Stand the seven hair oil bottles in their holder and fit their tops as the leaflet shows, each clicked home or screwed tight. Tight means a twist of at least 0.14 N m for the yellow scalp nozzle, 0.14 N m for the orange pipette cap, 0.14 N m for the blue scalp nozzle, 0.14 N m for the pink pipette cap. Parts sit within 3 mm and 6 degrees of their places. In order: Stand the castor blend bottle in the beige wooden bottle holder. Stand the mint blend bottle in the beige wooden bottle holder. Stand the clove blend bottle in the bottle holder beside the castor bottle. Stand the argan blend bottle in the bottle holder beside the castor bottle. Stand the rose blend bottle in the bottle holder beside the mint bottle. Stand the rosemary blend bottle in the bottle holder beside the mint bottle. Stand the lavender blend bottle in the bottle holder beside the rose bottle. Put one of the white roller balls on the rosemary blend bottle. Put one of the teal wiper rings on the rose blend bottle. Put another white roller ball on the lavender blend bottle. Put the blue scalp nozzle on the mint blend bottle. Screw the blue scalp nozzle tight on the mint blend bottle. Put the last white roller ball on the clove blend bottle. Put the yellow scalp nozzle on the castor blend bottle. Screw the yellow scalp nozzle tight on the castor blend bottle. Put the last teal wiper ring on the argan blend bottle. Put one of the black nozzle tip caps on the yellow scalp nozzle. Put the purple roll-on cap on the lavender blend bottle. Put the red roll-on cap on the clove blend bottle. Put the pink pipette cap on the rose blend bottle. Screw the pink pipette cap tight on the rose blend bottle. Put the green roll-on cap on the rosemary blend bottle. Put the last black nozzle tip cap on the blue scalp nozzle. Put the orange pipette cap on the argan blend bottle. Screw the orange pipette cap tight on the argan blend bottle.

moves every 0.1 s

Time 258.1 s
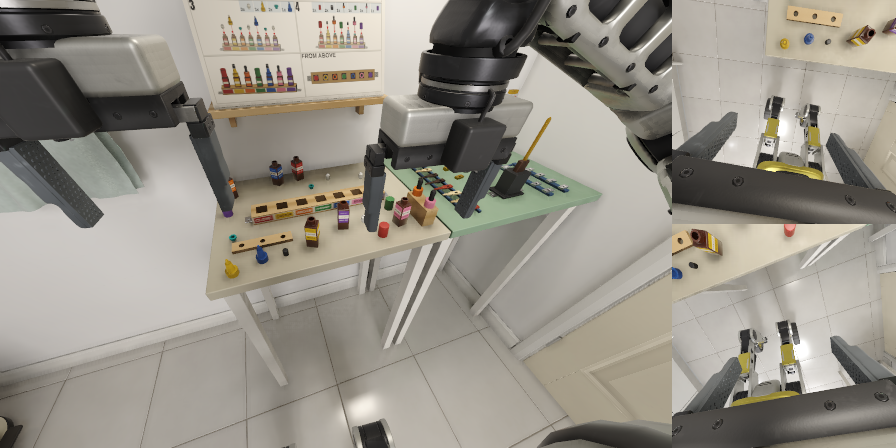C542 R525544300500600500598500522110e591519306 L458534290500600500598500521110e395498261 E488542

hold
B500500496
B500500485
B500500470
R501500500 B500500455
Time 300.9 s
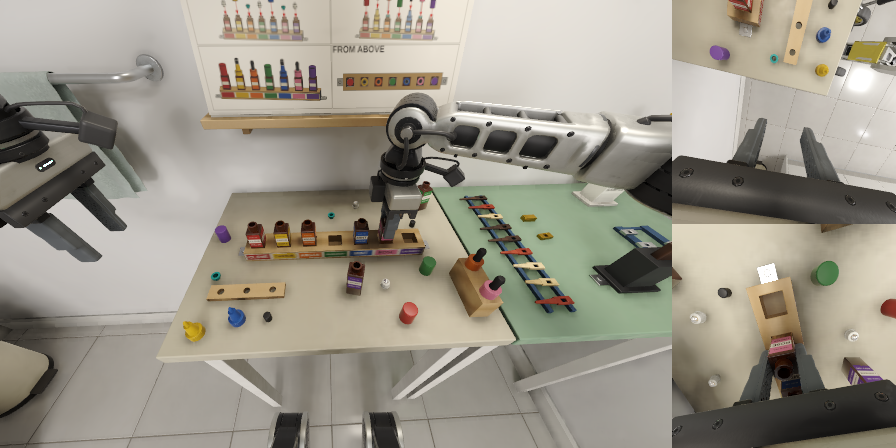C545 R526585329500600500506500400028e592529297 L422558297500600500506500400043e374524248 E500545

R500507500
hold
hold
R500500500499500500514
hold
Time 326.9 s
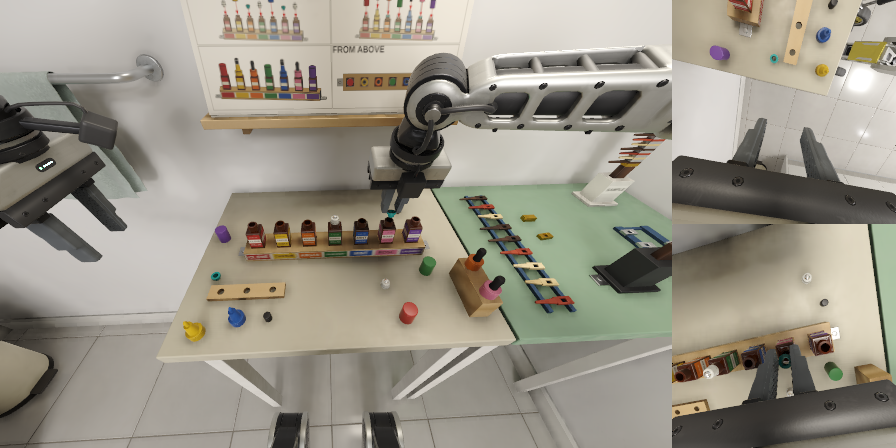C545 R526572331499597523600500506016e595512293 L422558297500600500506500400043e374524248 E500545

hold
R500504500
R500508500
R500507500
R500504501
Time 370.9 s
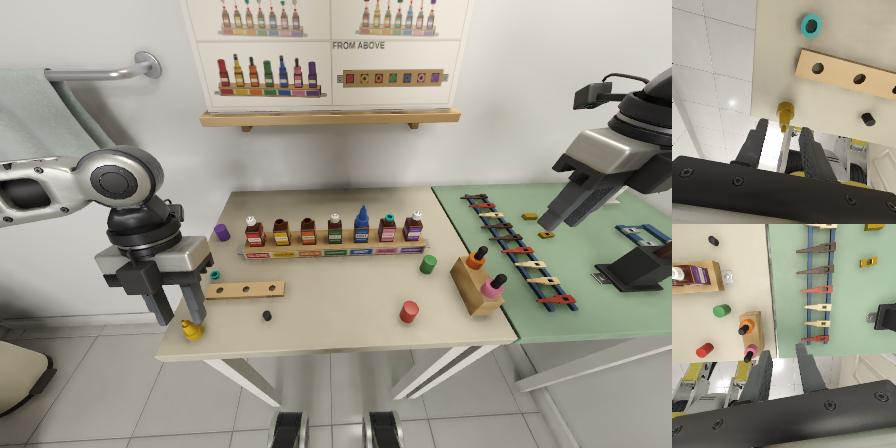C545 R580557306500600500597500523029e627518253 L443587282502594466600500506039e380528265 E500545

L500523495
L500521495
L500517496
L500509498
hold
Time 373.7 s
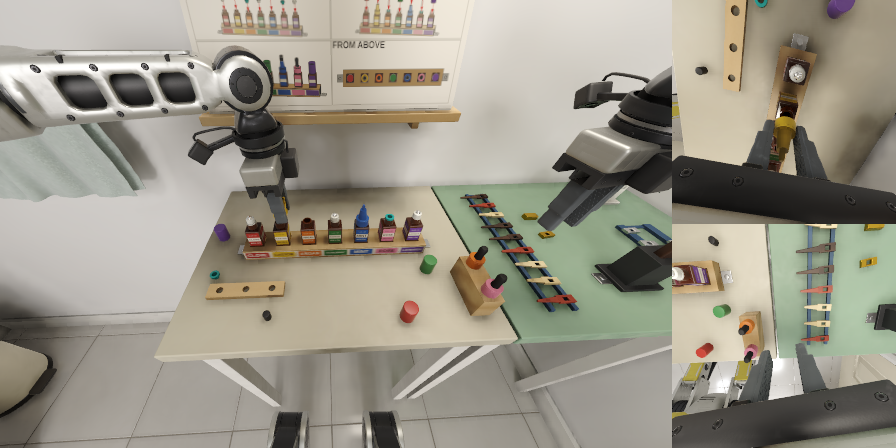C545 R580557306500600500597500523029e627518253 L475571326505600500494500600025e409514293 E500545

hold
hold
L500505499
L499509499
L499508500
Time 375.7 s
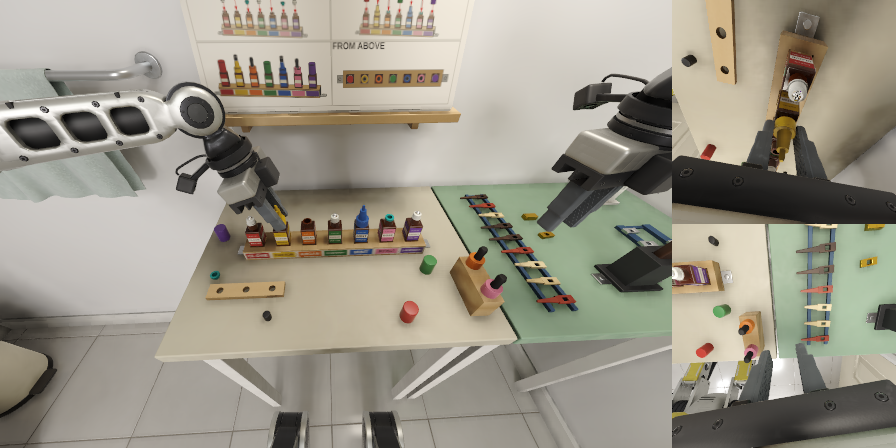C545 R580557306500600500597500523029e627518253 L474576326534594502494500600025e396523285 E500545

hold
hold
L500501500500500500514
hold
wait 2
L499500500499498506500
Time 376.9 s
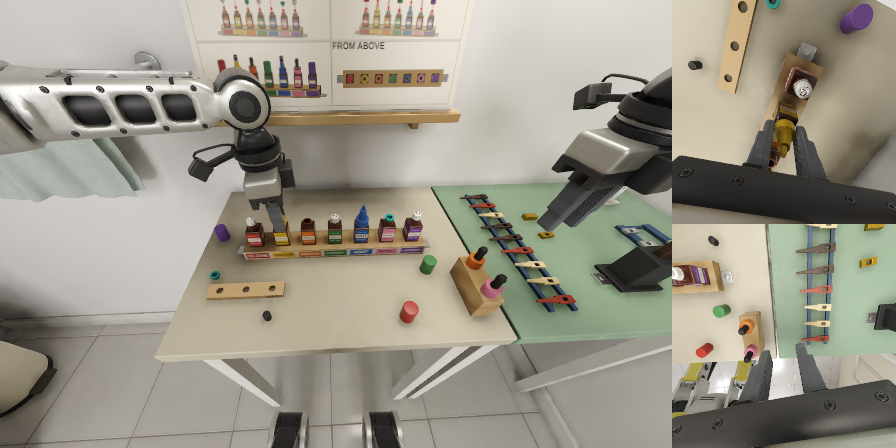C545 R580557306500600500597500523029e627518253 L473577326502600501480500598025e408516293 E500545

L499500500
hold
hold
hold
L500500500500523501500e501498500
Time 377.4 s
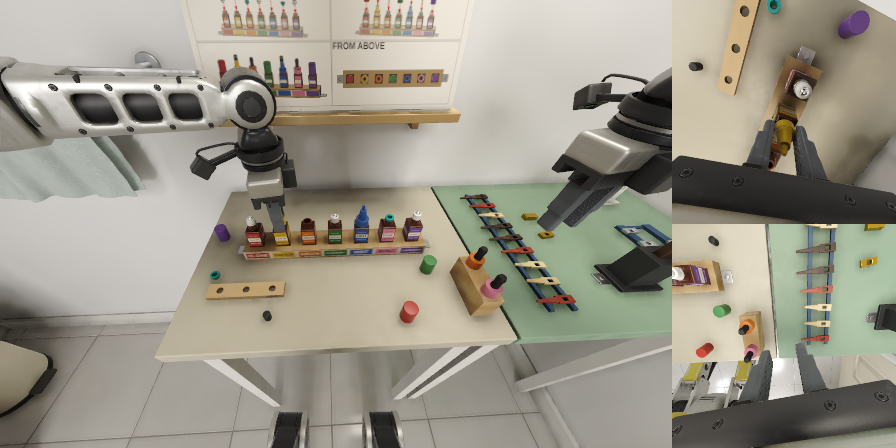C545 R580557306500600500597500523029e627518253 L472577326500600500479500598025e409516293 E500545

L500500500500547500500
L500500500500556500500
L500500500500556500500e500504501
L500500500500556500500
L500500500500556500500
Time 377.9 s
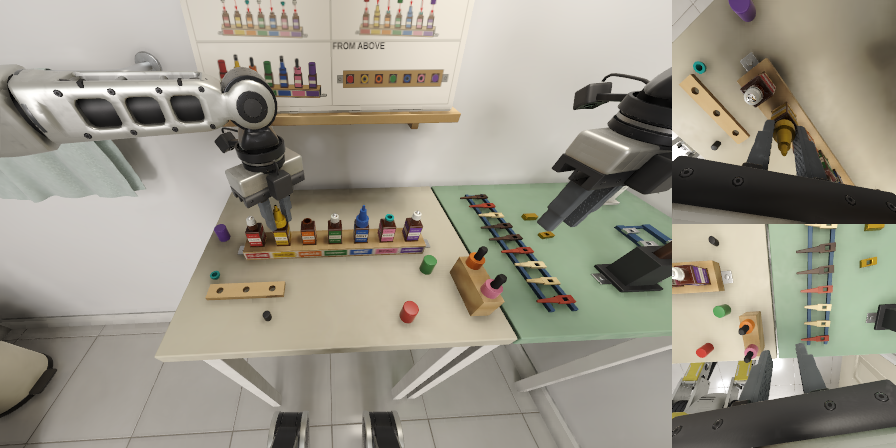C545 R580557306500600500597500523029e627518253 L473577326500600500578500563025e408518293 E500545

L500500500500556500500e499503500
L500500500500557500500
L500500500500557500500
L500500500500556500500e499503500
L500500500500556500500
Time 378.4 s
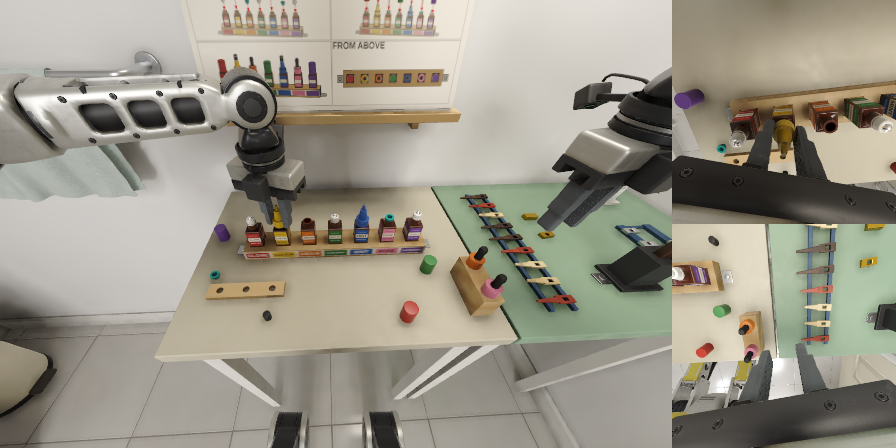C545 R580557306500600500597500523029e627518253 L473577326500600500596500472025e408520294 E500545

L500500500500556500500
L500500500500556500500e499503500
L500500500500556500500
L500500500500556500500e500501500
L500500500500557500500
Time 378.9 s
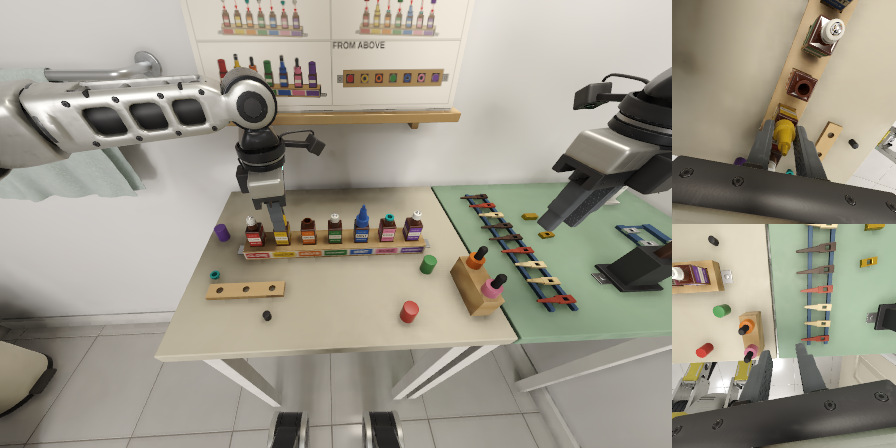C545 R580557306500600500597500523029e627518253 L473577326500600500511500401025e408522294 E500545

L500500500500557500500
L500500500500556500500e499503500
L500500500501556500500
L500500500501553500500e500500500
L499500500500535500500
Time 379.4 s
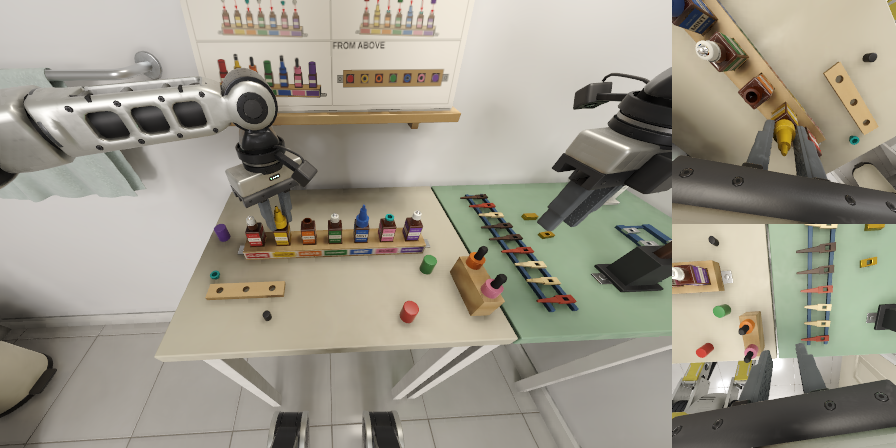C545 R580557306500600500597500523029e627518254 L473577326500600500425500433025e408523294 E500545

L500500500500516500514
L500500500500506500510
hold
hold
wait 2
L500500500500476500500
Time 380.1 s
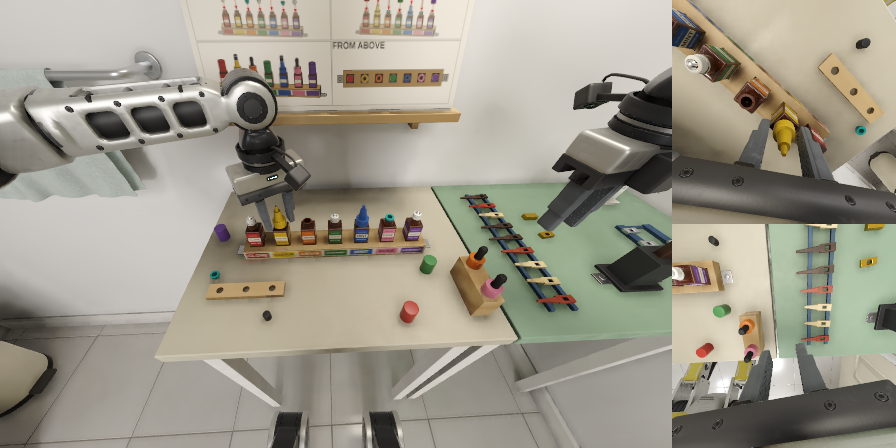C545 R580557306500600500597500523029e627518253 L473577326500600500416500445035e408523294 E500545

L500500500500452500500
L500500500500444500500e501496500
L500500500500444500500
L500500500500444500500
L499500500500444500500e501496500
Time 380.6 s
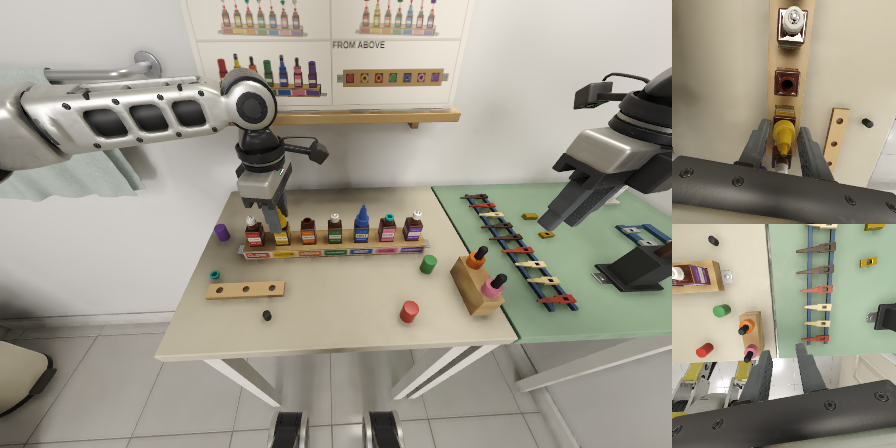C545 R580557306500600500597500523029e627518253 L473577326500600500501500400035e408522294 E500545

L500500500500444500500
L500500500500443500500
L500500500499443500500e501496500
L500500500499444500500
L500500500500444500500
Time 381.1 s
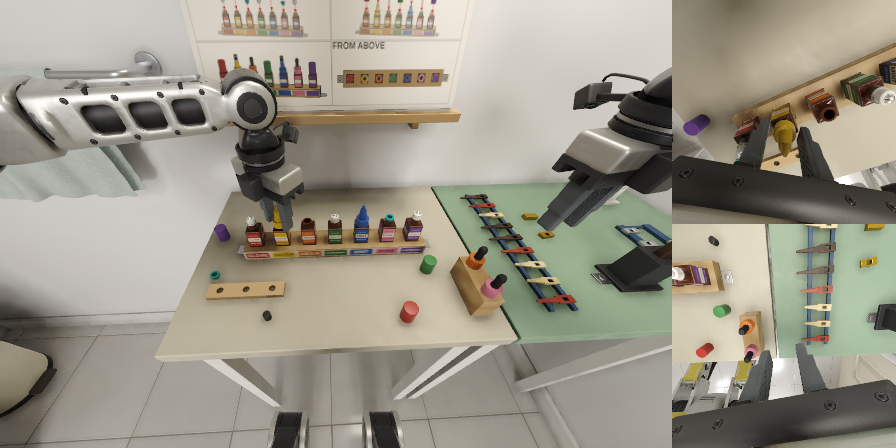C545 R580557306500600500597500523029e627518253 L473577326500600500588500453035e408520294 E500545

L500500500500444500500e500495499
L500500500500444500500
L500500500500444500500
L500500500500444500500
L500500500500444500500e502494500
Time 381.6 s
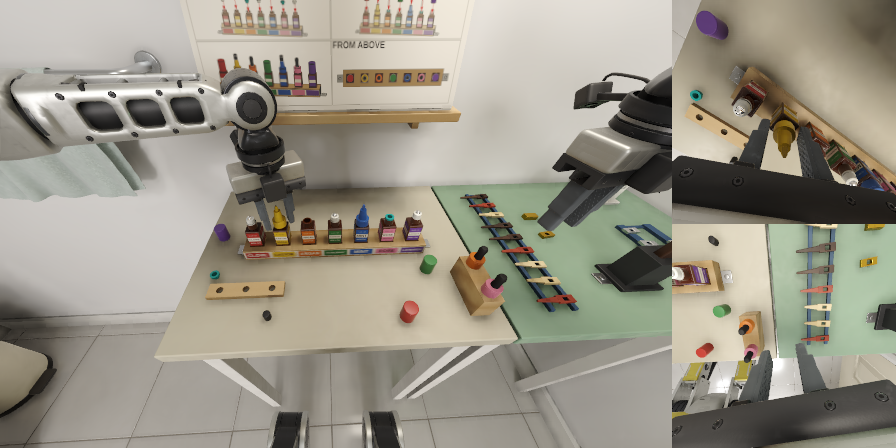C545 R580557306500600500597500523029e627518253 L473577326500600500583500555035e408519293 E500545

L500500500500444500500
L500500500500444500500
L500500500500444500500e502495500
L500499500500447500500
L500499500500464500500
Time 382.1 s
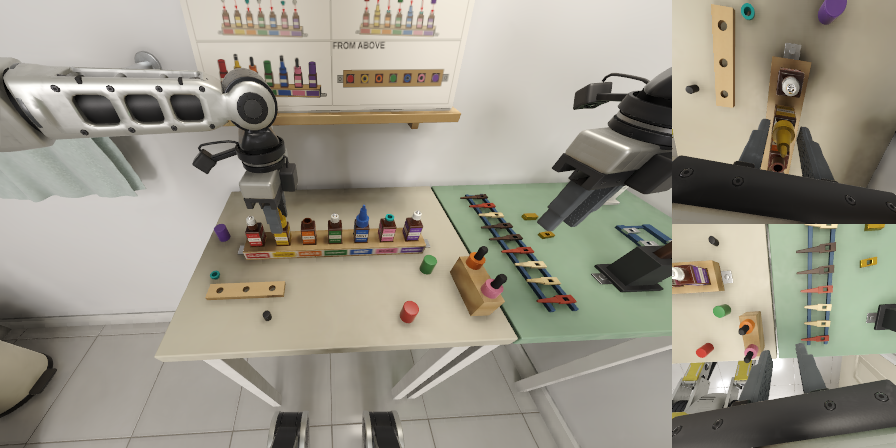C545 R580557306500600500597500523029e627518253 L473577326500600500493500600035e409516293 E500545

L500500500500484500478
L500500500500495500500
hold
hold
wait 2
L500500500500524500500
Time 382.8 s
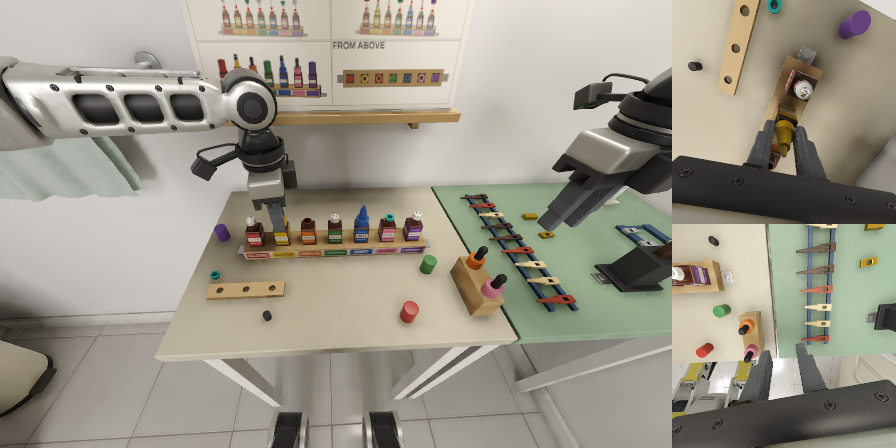C545 R580557306500600500597500523029e627518253 L473577326500600500479500598024e409516293 E500545

L500501500500548500500e501502501
L500501500500555500500
L500501500500556500500
L500501500500556500500
L500500500500556500500e501503501
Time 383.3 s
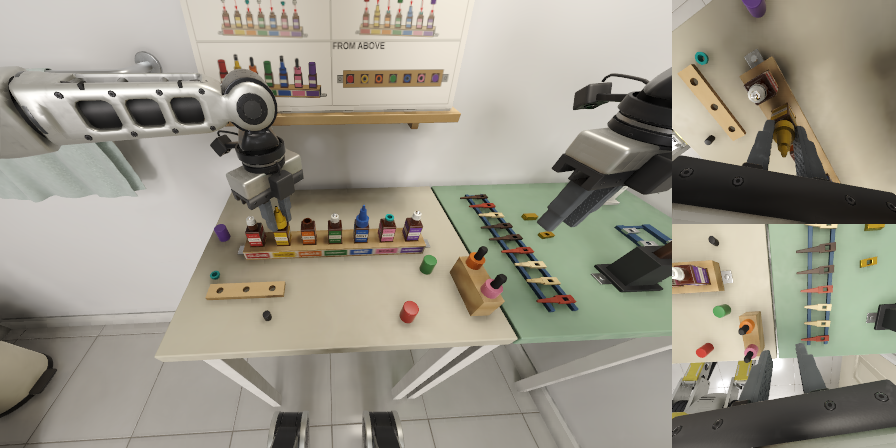C545 R580557306500600500597500523029e627518253 L473577326500600500570499571024e408518293 E500545

L500500500500556500500
L500500500500556500500
L500501500500556500500e501503501
L499501500500557500500
L499500500500557501500
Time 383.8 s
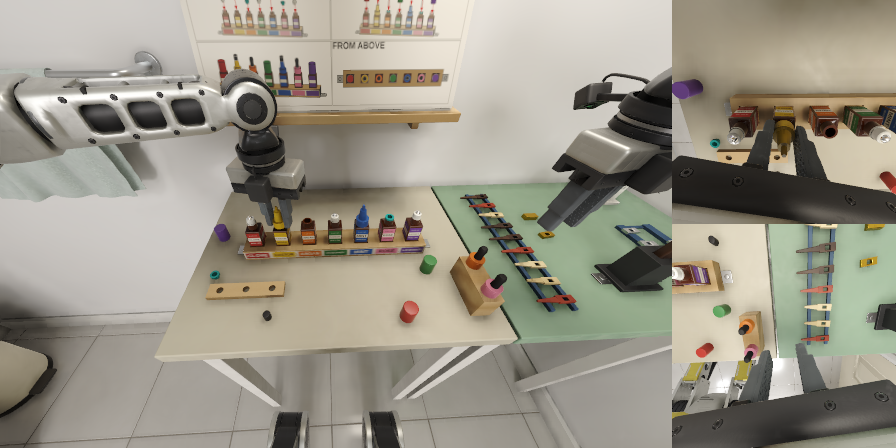C545 R580557306500600500597500523029e627518253 L473577326501600500598499483024e408520294 E500545

L499500500500556501500e501502501
L499501500500556500500
L500501500500556500500
L500501500500556500500e500501500
L500501500500556500500
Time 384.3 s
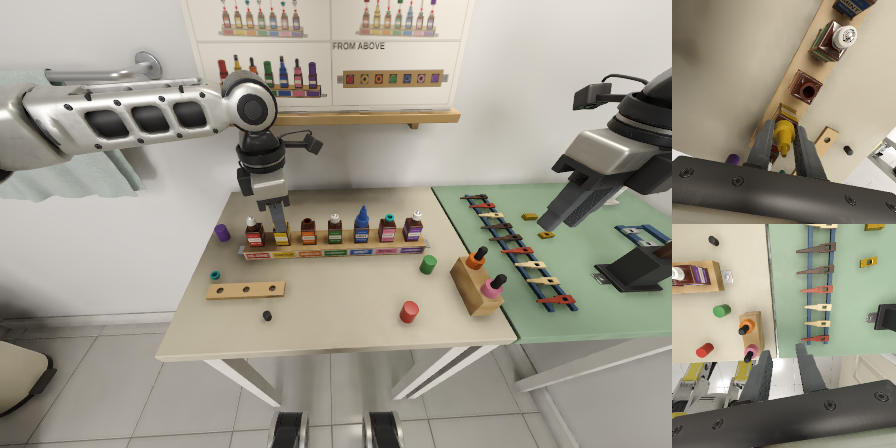C545 R580557306500600500597500523029e627518253 L473577326501600500521500402024e408522294 E500545

L499501500501556500500
L499501500501557500500
L500501500500557500500e500500500
L500501500500553500500
L500500500500535500500
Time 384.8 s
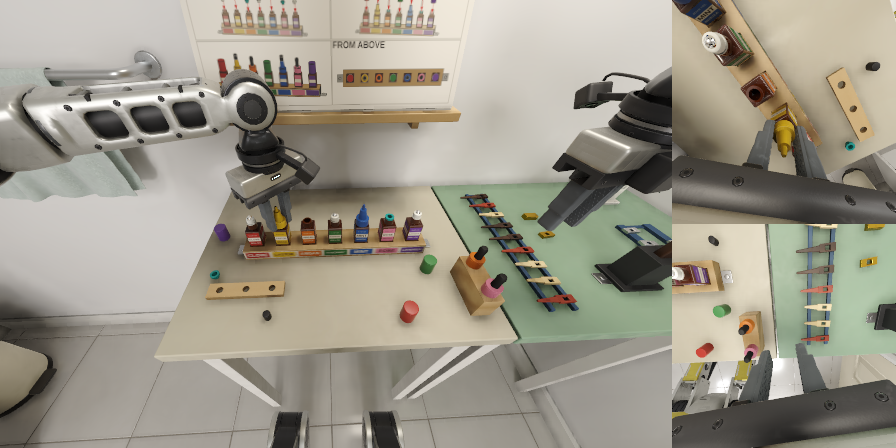C545 R580557306500600500597500523029e627518254 L473577326500600500425500434024e408523294 E500545

L500500500500516500515
L500500500500505500511
hold
L500500500500500500500
hold
hold
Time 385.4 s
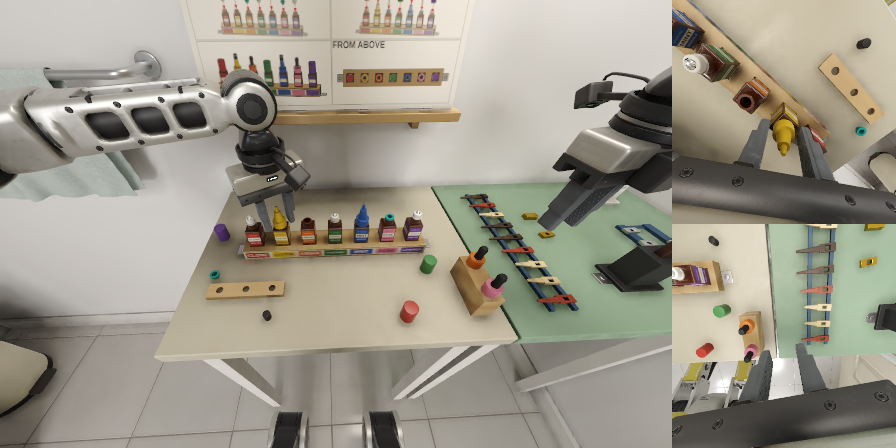C545 R580557306500600500597500523029e627518253 L473577326500600500416500445035e408523294 E500545

L500500500500477500500
L500500500500453500500
L500500500500446500500e501495500
L500500500500446500500
L500500500500445500500
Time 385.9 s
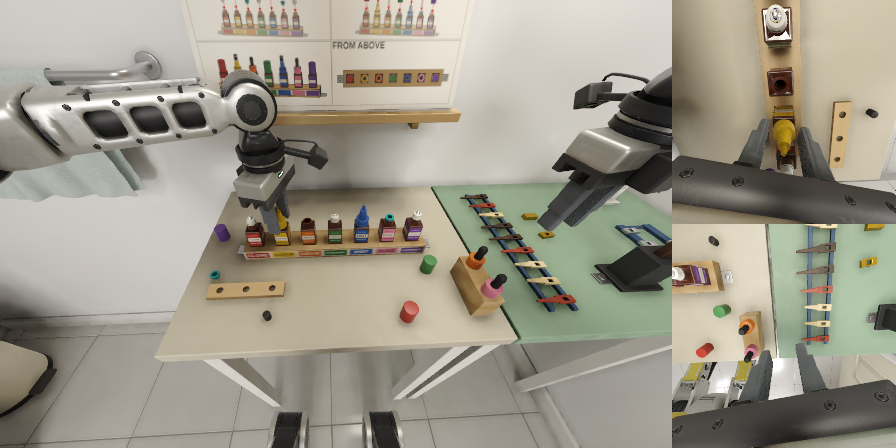C545 R580557306500600500597500523029e627518254 L473577326500600500488500401035e408522294 E500545

L500500500500445500500
L500500500500445500500e501496500
L500500500499445500500
L500500500499445500500
L500500500500445500500e501496500
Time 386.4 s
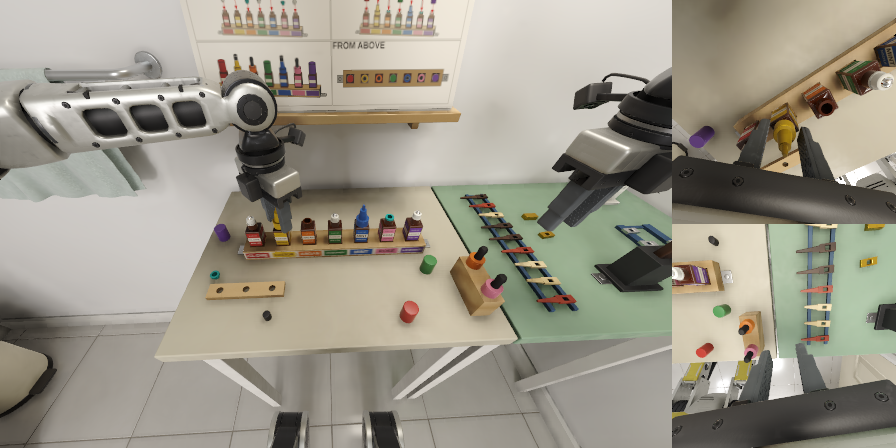C545 R580557306500600500597500523029e627518253 L473578326500600500580500440035e408521294 E500545

L500500500500445500500
L500500500500446500500
L500500500500446500500e502494500
L500500500500445500500
L500500500500445500500
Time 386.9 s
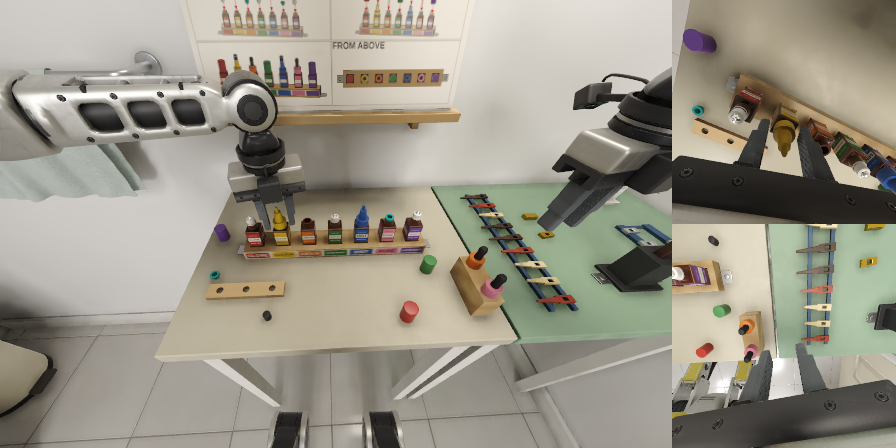C545 R580557306500600500597500523029e627518253 L473578326500600500596500529035e408519294 E500545

L500500500500445500500
L500500500500445500500e502495500
L500500500500445500500
L500500500500445500500
L500500500500449500500
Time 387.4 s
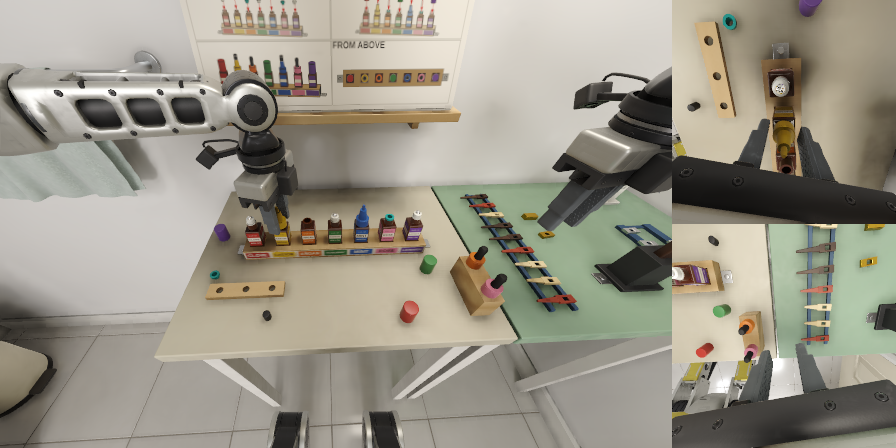C545 R580557306500600500597500523029e627518253 L472578326500600500522500598035e409517293 E500545

L500500500500466500500e502495500
L500499500500484500478
hold
L500500500500499500500
hold
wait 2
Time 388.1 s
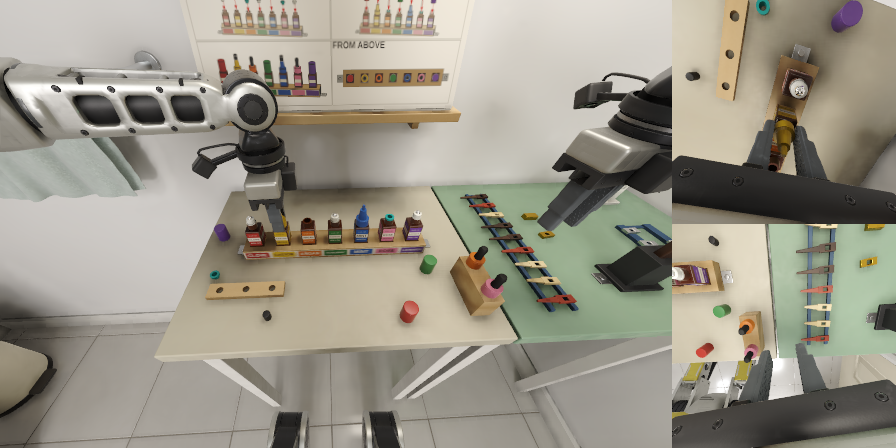C545 R580557306500600500597500523029e627518253 L473577326500600500489500599024e409516293 E500545

L500500500500525500500
L500500500500550500500
L500501500500558500500e500505501
L500500500500558500500
L500500500499558500500
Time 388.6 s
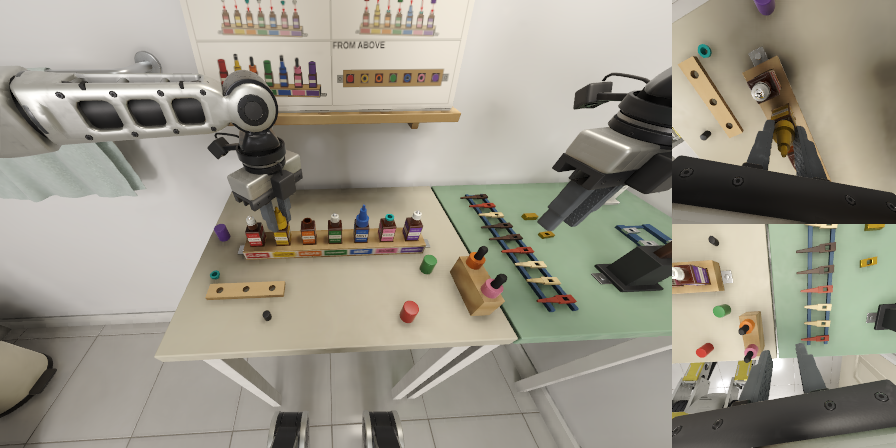C545 R580557306500600500597500523029e627518253 L473578326500600500565500576024e408518293 E500545

L500500500499559500500e499502500
L500500500500559500500
L500500499500558500500
L499500500500558500500
L499501500500559500500e500501500
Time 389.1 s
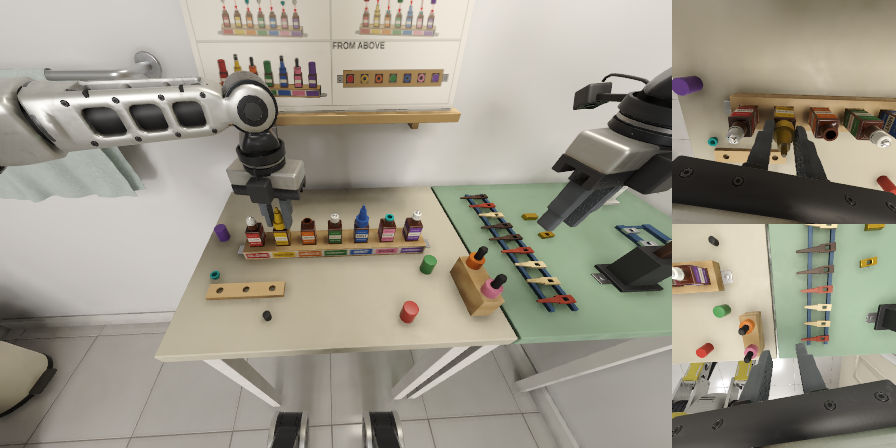C545 R580557306500600500597500523029e627518253 L473578326500600500597500475024e408521294 E500545

L499501500500559500500
L500500500500558501500
L499500500500558501500
L499500500500559500500e499503500
L499500500500559500500
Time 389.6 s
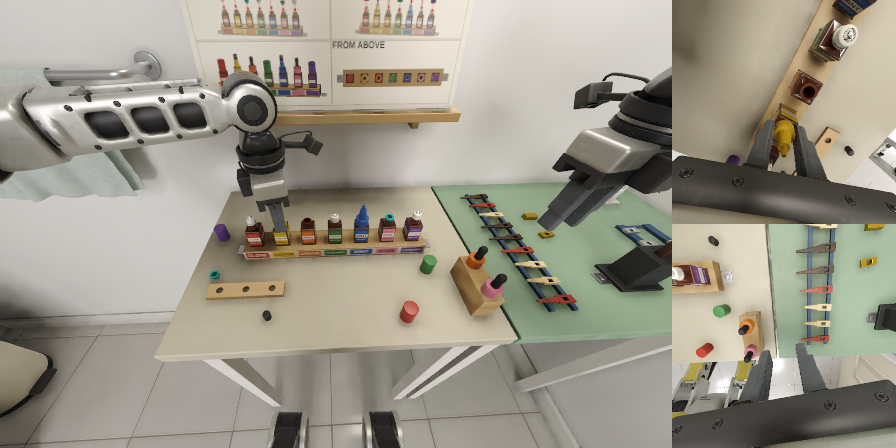C545 R580557306500600500597500523029e627518253 L473578326501600500520500402024e408523294 E500545

L500500500500558500500e500500500
L500501500500558500500
L500501500501556500500
L500500500501543500500
L500500500500528500500
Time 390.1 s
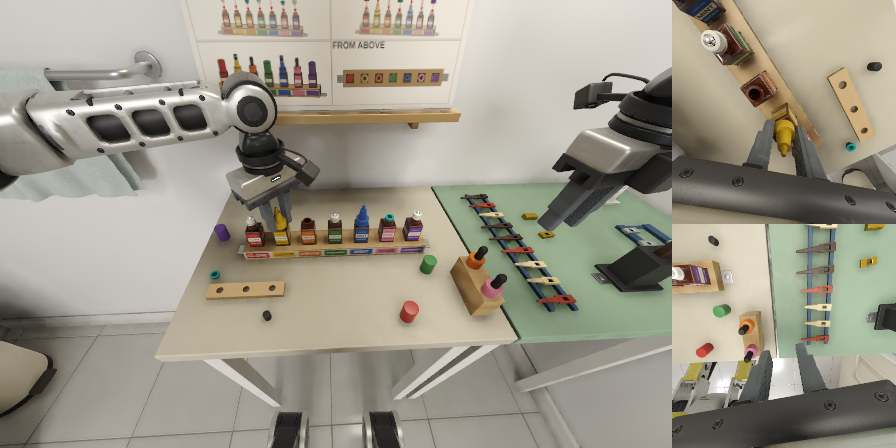C545 R580557306500600500597500523029e627518253 L473578326500600500432500426025e408524294 E500545

L500500500500517500500
L500500500500511500500
L500500500500506500500
hold
hold
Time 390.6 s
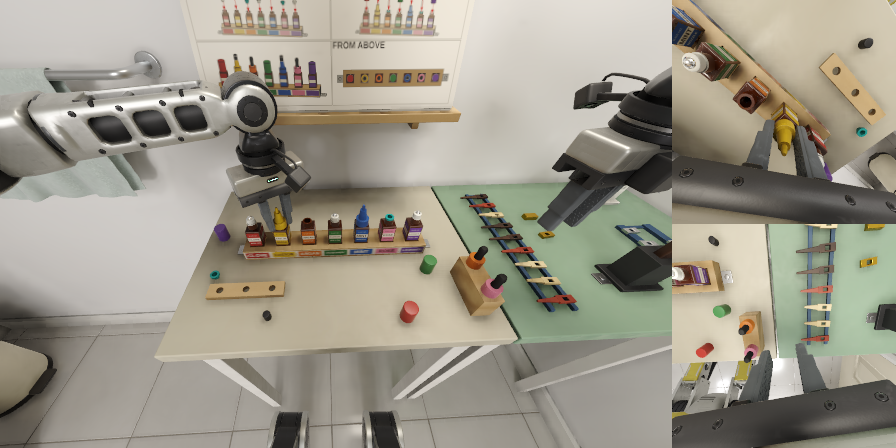C545 R580557306500600500597500523029e627518253 L472578326500600500417500445025e408525294 E500545

L500500500500501500514
L500500500500501500510
hold
hold
hold
hold
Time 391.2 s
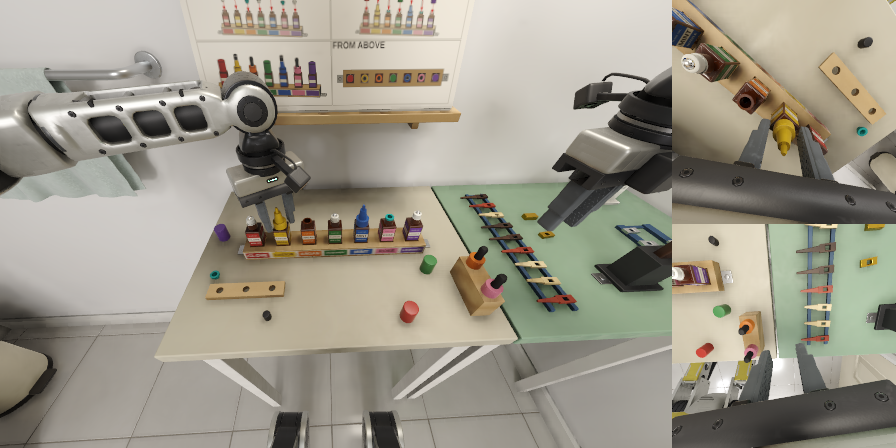C545 R580557306500600500597500523029e627518253 L473578326500600500416500445035e408525294 E500545

L500489500e502490500
L498476500500500501495
L490467500503500502500
L480467500505500503500
L468481492504504502500
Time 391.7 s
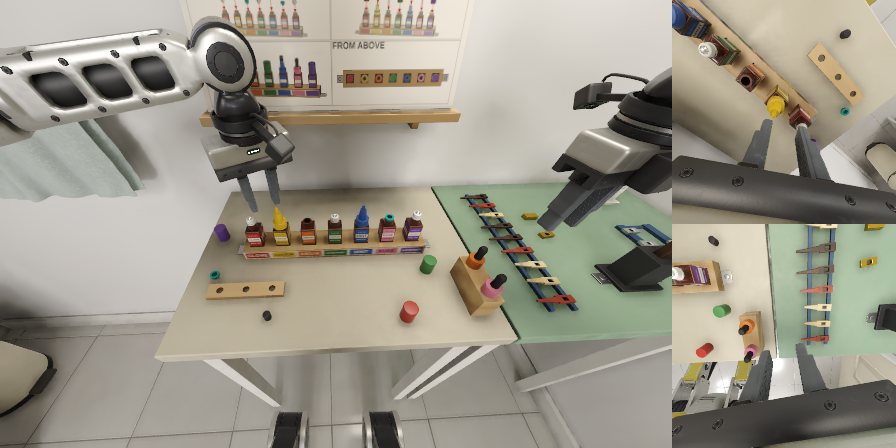C545 R580557306500600500597500523029e627518253 L468565326497600504416500445030e405518291 E500545

L459499483502508501500
L457510477498511500500
L460515474495512499500
L465523474495511498500e468513466
L470531476496509498500e474513468
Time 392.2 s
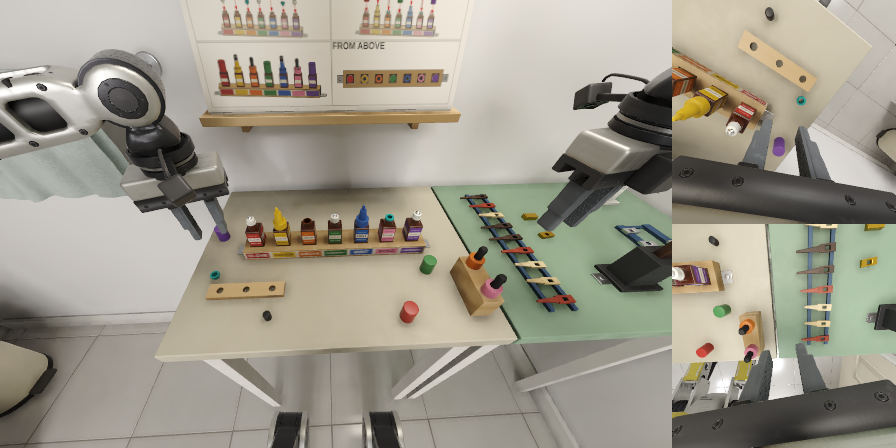C545 R580557306500600500597500523029e627518253 L445573313500600501407500464030e386523274 E500545

L481540483498506499500
L492544490499503500500
L498538494
L499527496500501501500
L500514498
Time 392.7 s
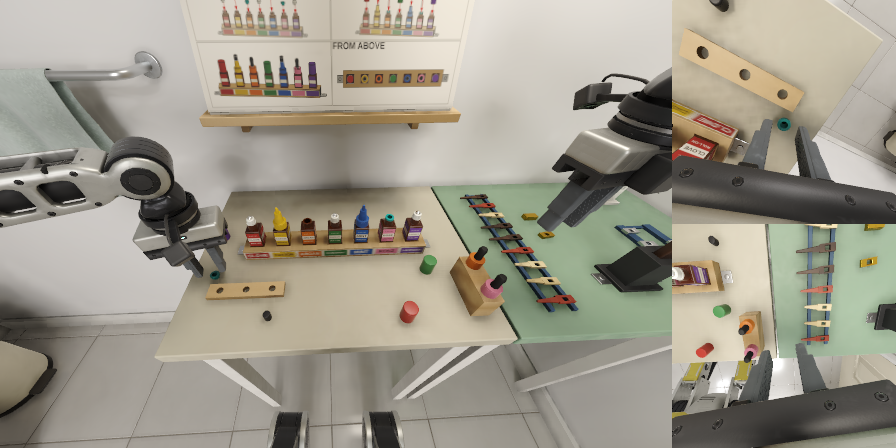C545 R580557306500600500597500523029e627518253 L441592308500600500405500469030e382531268 E500545

hold
L500500500
hold
L500501500
L500505500
L499510500
L499508500
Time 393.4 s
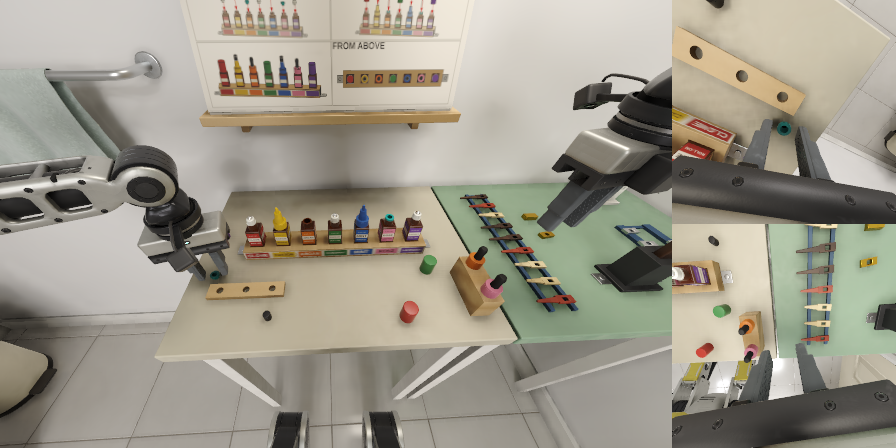C545 R580557306500600500597500523029e627518253 L441594308500600500405500469030e382532268 E500545

L500503500
hold
L500500500500500499470
hold
L500500500
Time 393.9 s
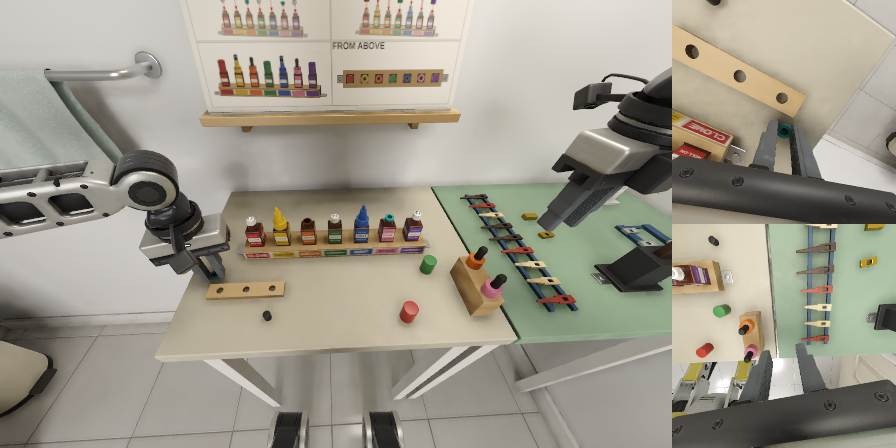C545 R580557306500600500597500523029e627518253 L441595308500600500405500469017e381532268 E500545

hold
hold
hold
L504492500500495500500
L509483500500488501500
L519479500500476501500e509491516
